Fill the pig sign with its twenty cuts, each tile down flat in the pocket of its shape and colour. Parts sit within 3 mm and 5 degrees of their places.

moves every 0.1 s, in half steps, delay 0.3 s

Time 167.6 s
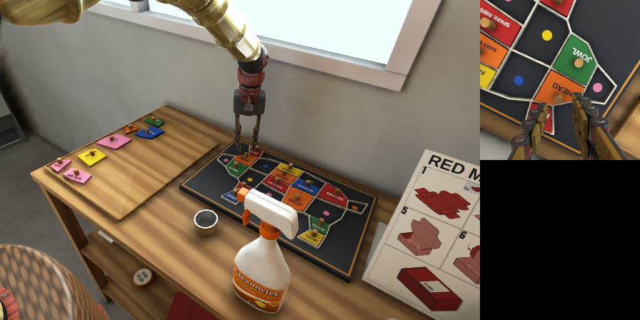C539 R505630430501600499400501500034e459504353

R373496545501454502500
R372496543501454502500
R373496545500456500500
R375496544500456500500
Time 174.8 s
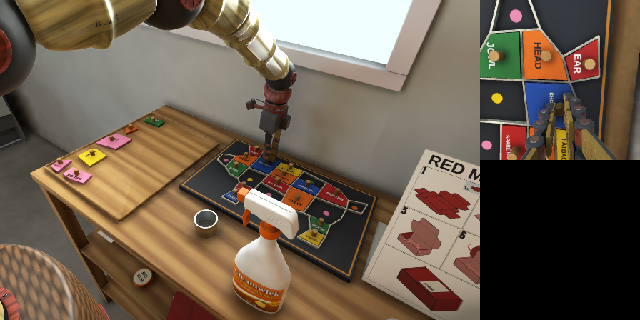C539 R527637421500600500550500586010e471512350

R498500496500500500524
hold
R498498496
hold
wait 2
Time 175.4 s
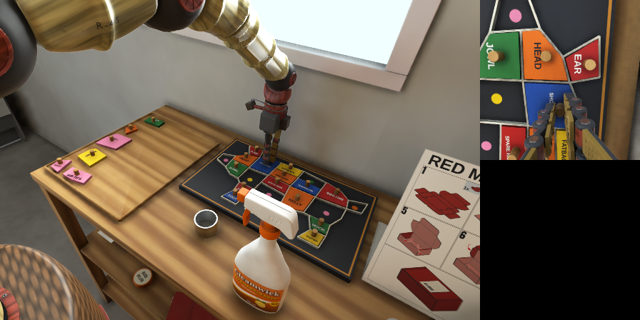C539 R526637421500600499550501586014e471512350

hold
hold
hold
hold
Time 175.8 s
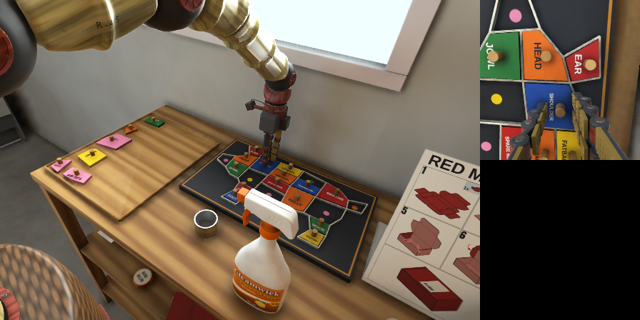C539 R526637421500600500550500586035e471512350

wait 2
R500492496
R500484496
R499476498
R494468501
R483464506
R464468517
R442478532
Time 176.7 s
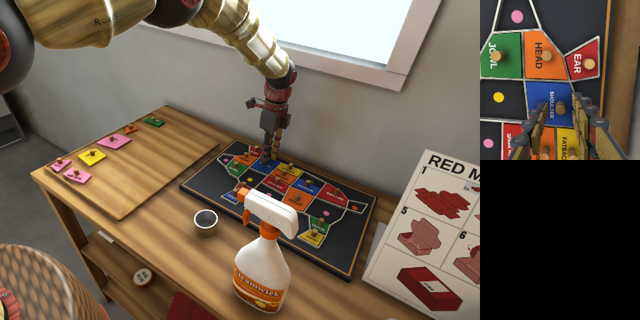C539 R527635421500600500550500586035e471511350

R418490546
R402494555
R394498557
R392496557
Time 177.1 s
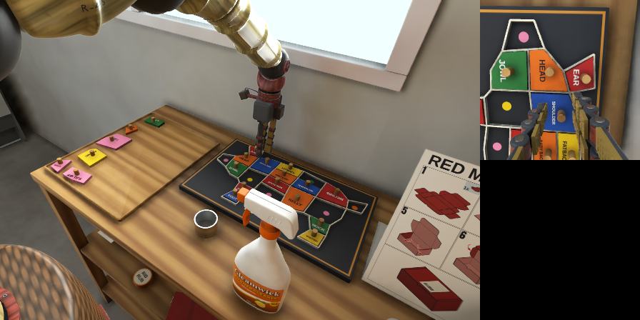C539 R520630425500600500550500587035e466507351

R392496557
R393496559
R392496557503498501500
R392496557
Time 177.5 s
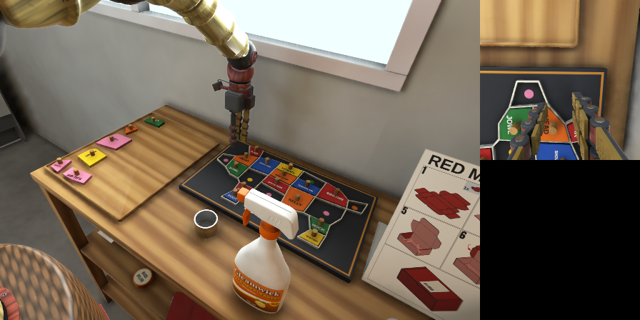C539 R498630437500600499550500586035e455506357

R393494559
R393496559
R392496557
R394496557
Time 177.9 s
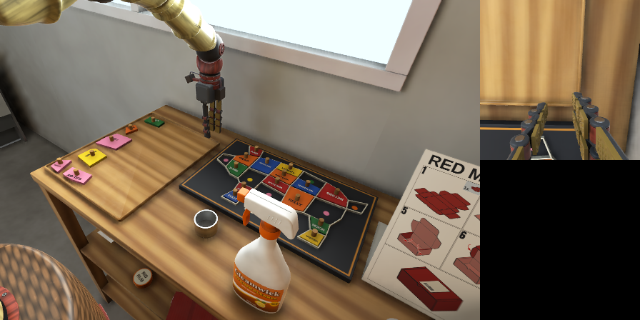C539 R476630450501600500550500587035e444507364

R394496557501498502500
R392500557
R393506559
R396510556
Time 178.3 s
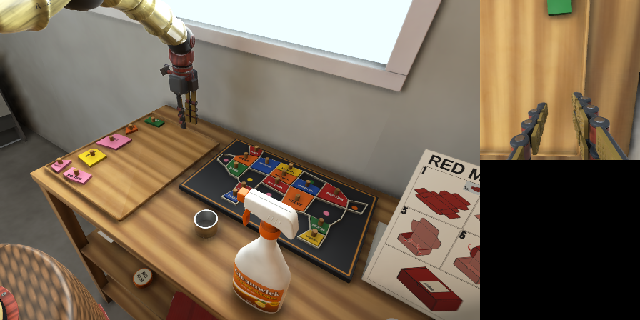C539 R453630463501600500550500587035e432512370

R408512548
R423512539
R448510525
R470506512
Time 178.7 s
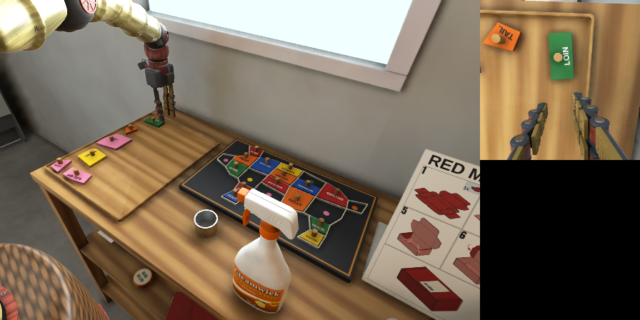C539 R431631475500600499549500587035e421523377

R487500502
hold
hold
hold
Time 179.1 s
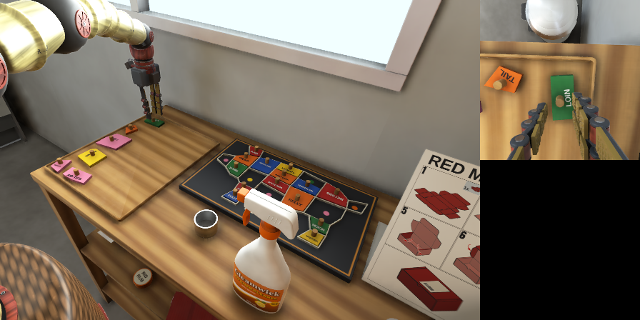C539 R419634482500600499549500587035e414533381

R500516496500500500466
R500534496
R499530494
hold
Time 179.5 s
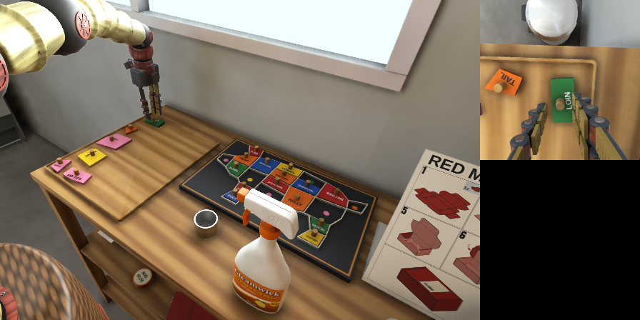C539 R418635482500600500549500587035e414534381

R499492494
hold
hold
hold
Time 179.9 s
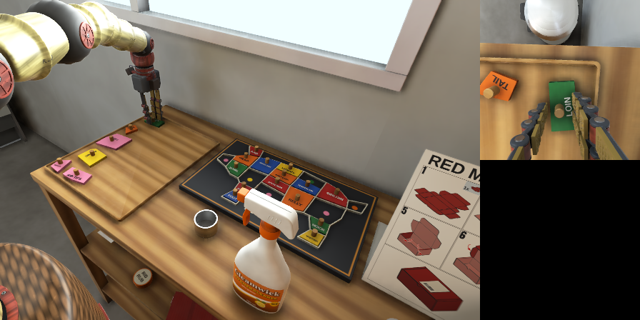C539 R418640483500600499549500587033e414538382

hold
R500484496
R501468493
R510448489503498501500
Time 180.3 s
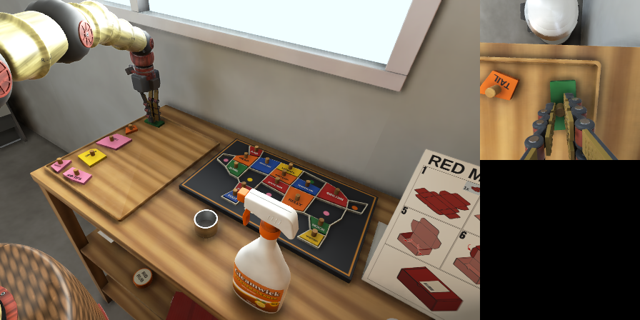C539 R418640482500600500549500587011e414538382

R522440481500494500500
R547444469500482500500
R570456456500468500500
R593474445500450500500
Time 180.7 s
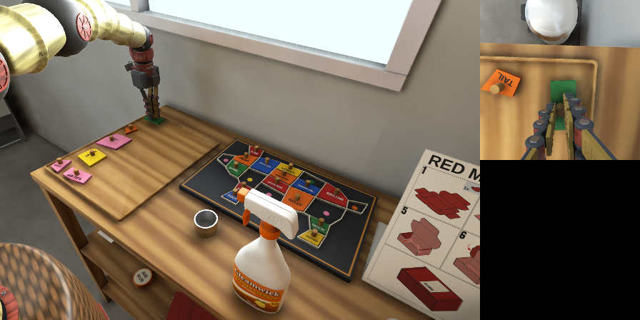C539 R419635482500600500548500588010e415532381

R608486438499438498500
R614496433497430499500
R614496433499428498500
R614496433499426498500
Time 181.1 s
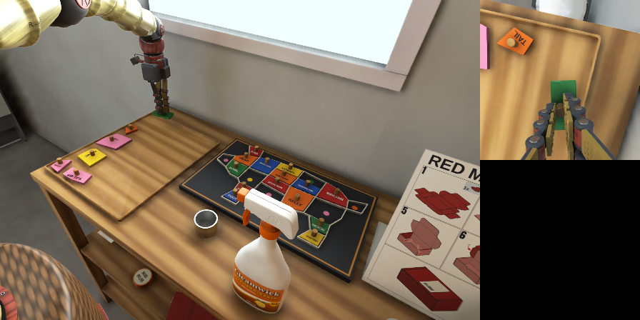C539 R433626475500600501528499596010e422518375

R616496432499426498500
R616494432499426498500
R616496432499426498500
R615494435499426498500
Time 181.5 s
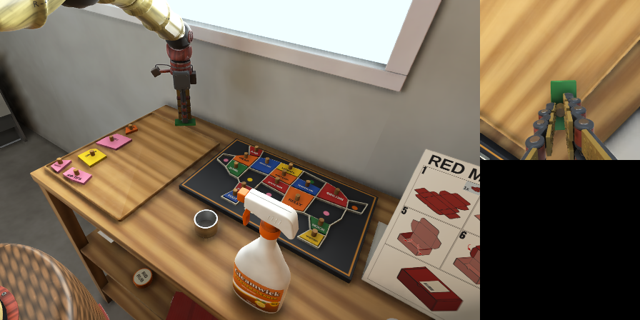C539 R457627461500600501477499597010e434510369

R614496433499428498500
R614496433499428498500
R614496433499426498500
R614496433499426498500
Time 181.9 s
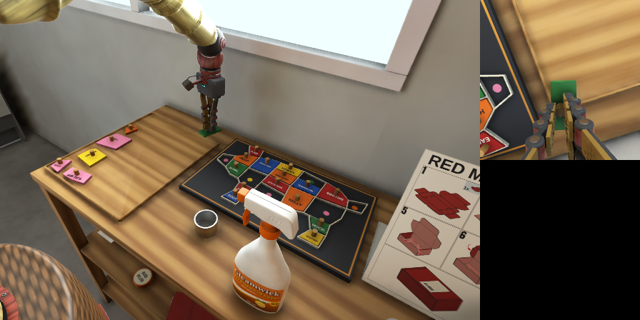C539 R481626448499600500431499572010e447506362

R617496434499426498500
R617496434499426498500
R614496433499426498500
R614496433501426497500
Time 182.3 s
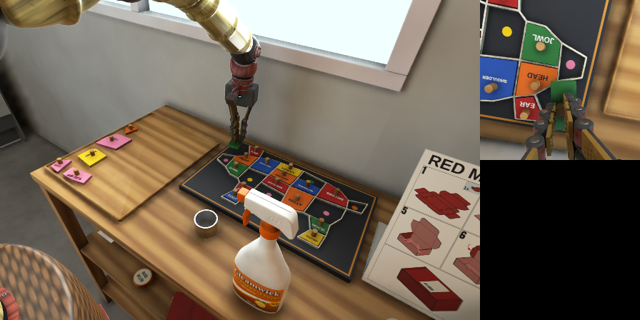C539 R505626435499600500404499528010e459505355

R614496433501428497500
R614494433501428497500
R611498435499430498500
R601502441499438498500
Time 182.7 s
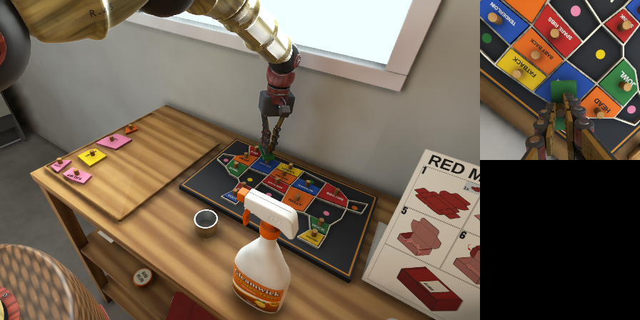C539 R530626422499600500403499475010e472508348

R583508450499450498500
R556520465501468497500
R534526478501484497500
R513526490
